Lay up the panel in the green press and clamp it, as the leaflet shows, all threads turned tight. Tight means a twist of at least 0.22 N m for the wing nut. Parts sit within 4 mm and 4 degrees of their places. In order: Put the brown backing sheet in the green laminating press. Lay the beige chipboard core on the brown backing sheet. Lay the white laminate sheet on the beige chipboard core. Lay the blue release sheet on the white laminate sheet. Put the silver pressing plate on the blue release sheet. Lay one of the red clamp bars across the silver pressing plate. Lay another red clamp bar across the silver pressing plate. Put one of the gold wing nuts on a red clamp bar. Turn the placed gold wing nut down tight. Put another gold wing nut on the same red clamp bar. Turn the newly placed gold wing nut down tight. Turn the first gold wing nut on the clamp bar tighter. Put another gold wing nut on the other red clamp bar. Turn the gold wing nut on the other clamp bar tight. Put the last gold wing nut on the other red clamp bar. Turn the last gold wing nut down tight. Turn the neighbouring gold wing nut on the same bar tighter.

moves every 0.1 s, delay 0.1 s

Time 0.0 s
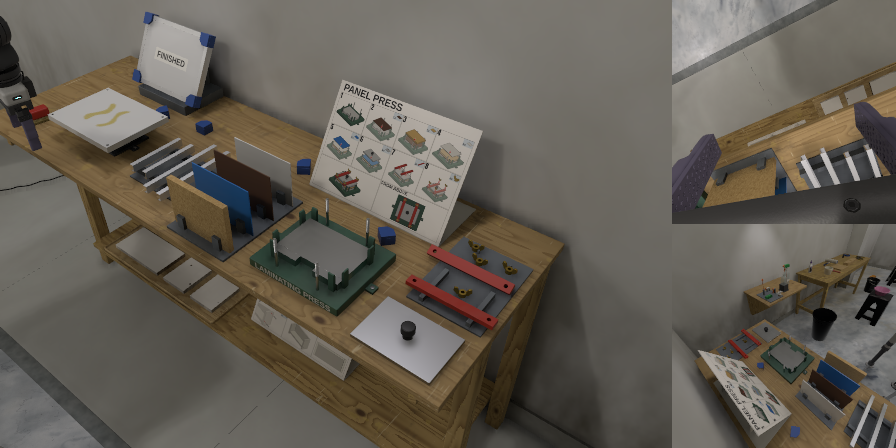C540 R332673533501600500436500577110e258659559

hold
B501498499
B505494497
B510489495
B515483492
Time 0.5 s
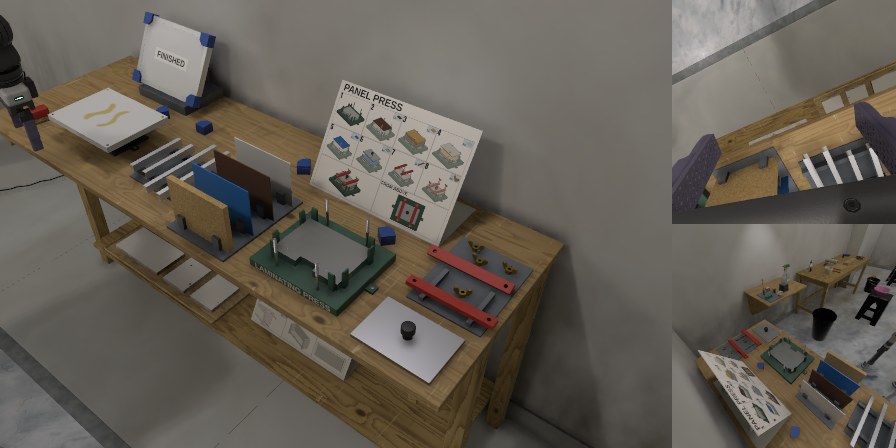C540 R336673532501600500437500578110e262659558

B520478490
B524473487
B527468485
B529464484
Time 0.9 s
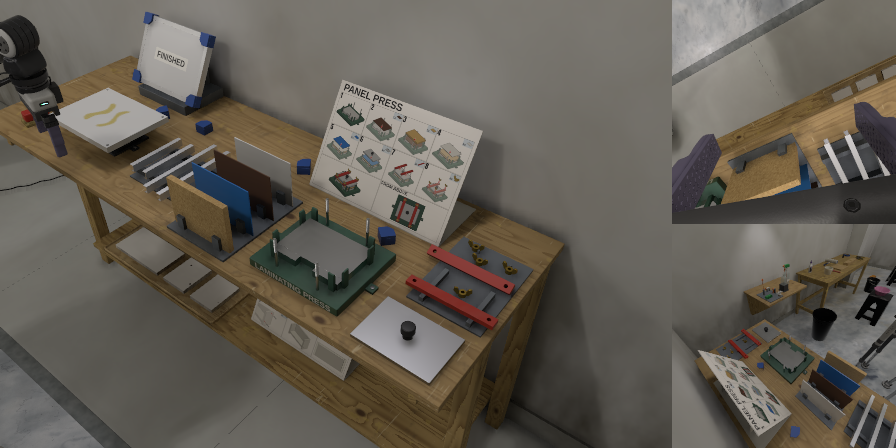C540 R357673524501600500440500580110e281659554

B532462483
B534460481
B535459480
B536458480
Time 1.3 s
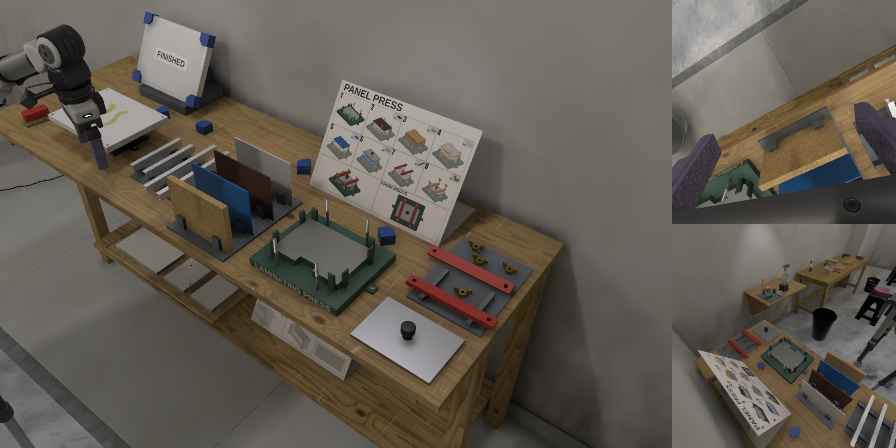C540 R384673511500600500445500584110e309659546

B536458480
B535459481
B533461482
B531463483
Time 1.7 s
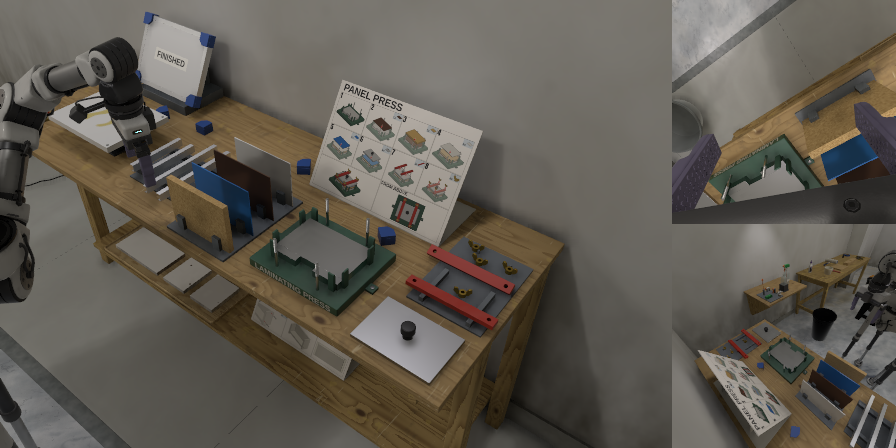C540 R410673498500600500450500587110e338659537

B528466484
B525470486
B522475488
B517481491
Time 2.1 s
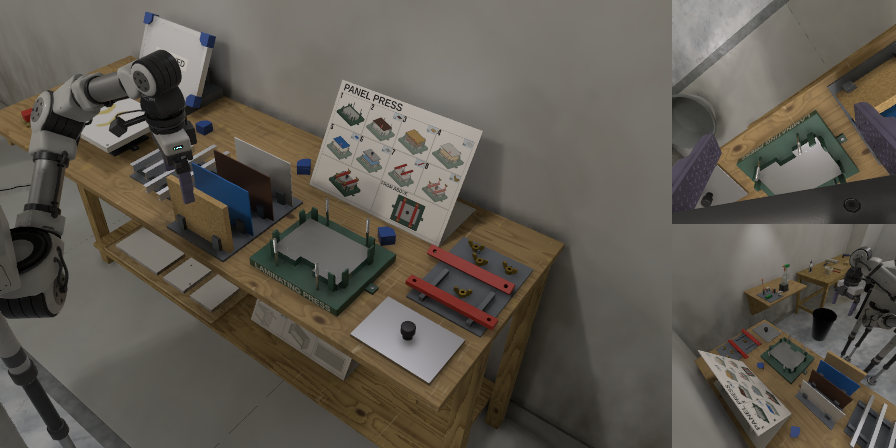C540 R427673488500600500453500588110e359659528

B512486493
B508491496
hold
hold
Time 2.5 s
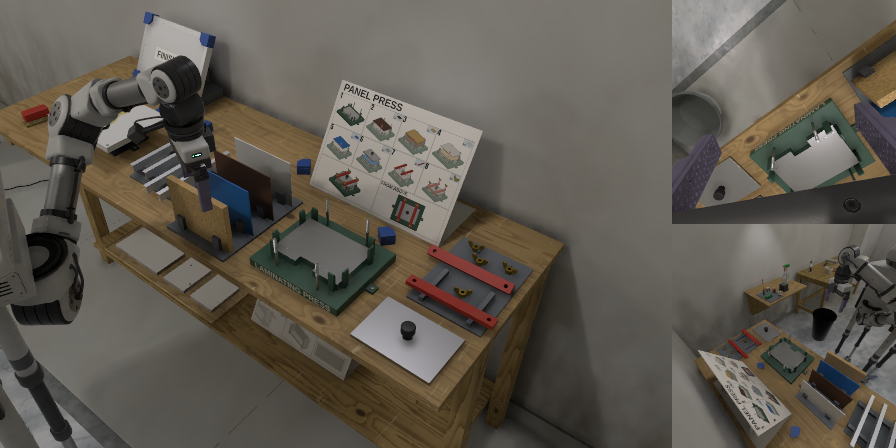C540 R433673484500600500455500589110e366659525

hold
hold
hold
hold
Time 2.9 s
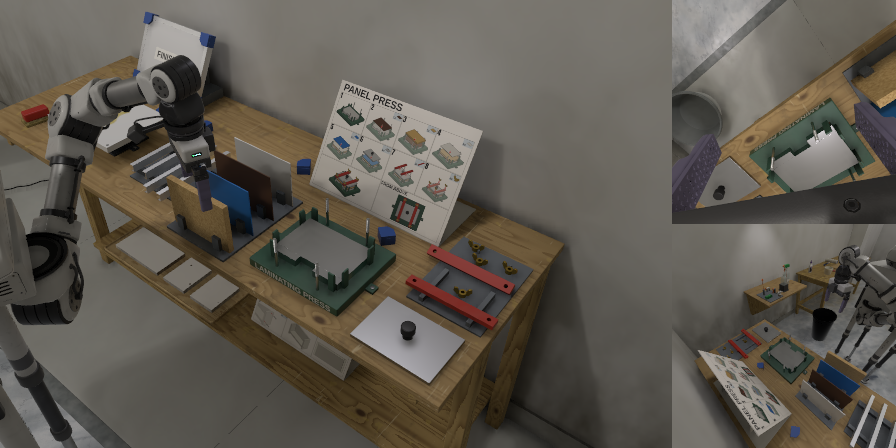C540 R433673484501600500455500589110e366659526

hold
R503503511500492500460
R506506524500482500460
R510510541500469500460e489505504
R514514554500458500500e491508506
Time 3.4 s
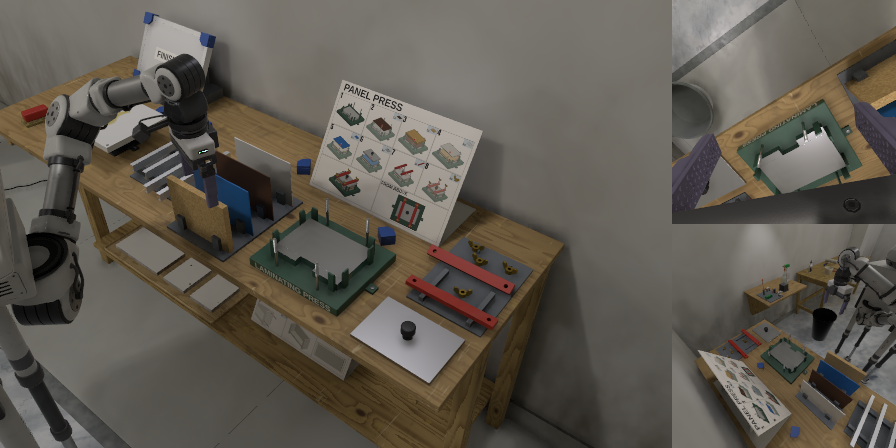C540 R435674491500600500439500579110e362660526

R516516561500453500460e493507505
R517516562501452500460e499510507
R517516562501452500460e502508505
R517517562501452500460
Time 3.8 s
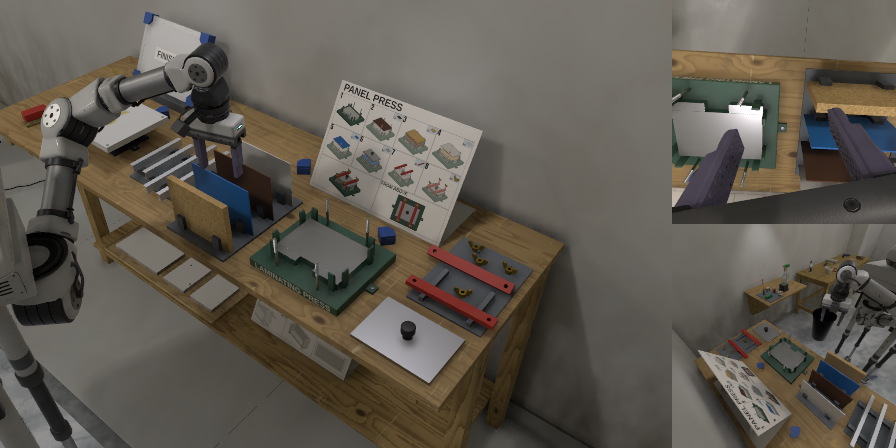C540 R441681518500600499402500520070e362663529

R516516563501452500464
R516515562501453499500
R515514557502456500500
R514512550502461500500
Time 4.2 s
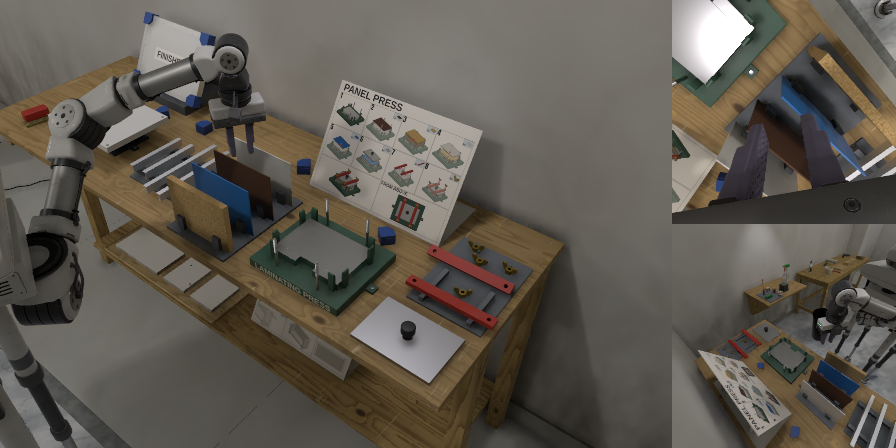C540 R448688545500600499413500451027e367664529

R510509536501472500500
R506506522501483499500
R504502510501492499500
hold
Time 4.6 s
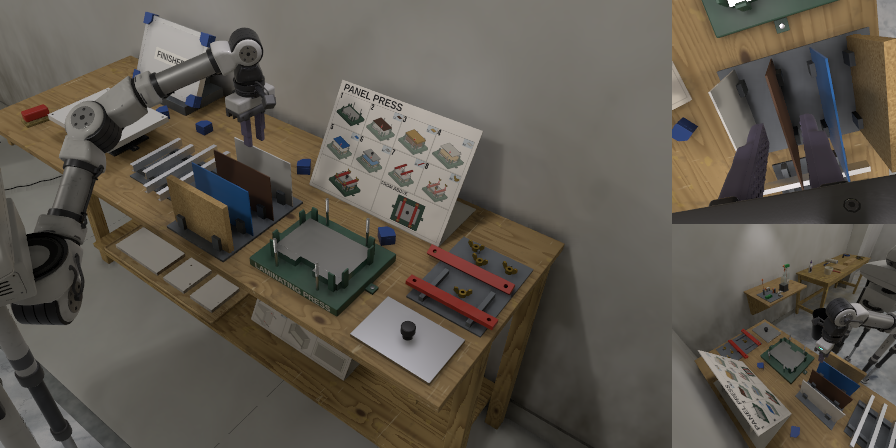C540 R452692559500600500438500422027e373665529

hold
hold
R496506503
R492515508
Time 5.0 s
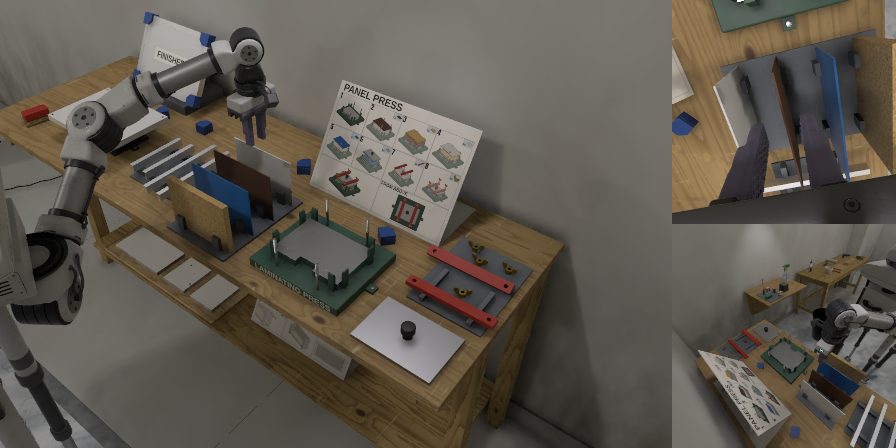C540 R451692559500600500438500422027e372665529

R486525514
R483532518
R480536521
R481536520
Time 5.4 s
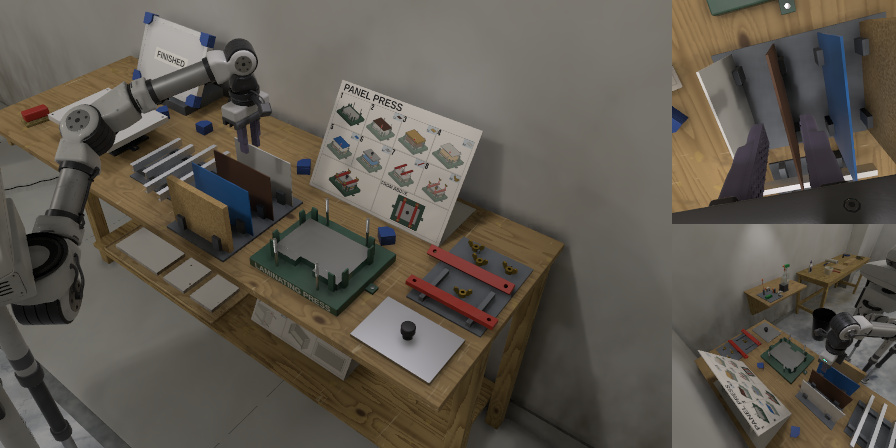C540 R445703565500600500438500422027e364671533

R484534516
R489530511
R494523506
R498516502
